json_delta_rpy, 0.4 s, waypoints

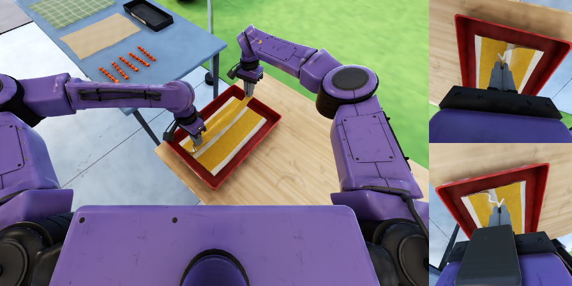R 615 -151 129, -15 -16 -98, -66 -72 22, 6. L 379 63 130, -16 -17 -97, 66 72 -23, 4. Base. Head 0 64. Camera 112 0 664, 44 0 -90, 0 -100 0

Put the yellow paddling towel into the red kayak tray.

{"right": {"position": {"x": -26.8, "y": -28.5, "z": -48.3}, "rotation": {"roll": -9.2, "pitch": 7.7, "yaw": -0.6}, "grip": 0.08}, "left": {"position": {"x": -27.5, "y": -28.9, "z": -47.8}, "rotation": {"roll": -9.0, "pitch": 7.9, "yaw": -0.6}, "grip": 0.01}, "base": {"forward": 0.2, "left": 0.0, "turn_left": 0.0}, "head": {"pan": 0.0, "tilt": -0.1}}
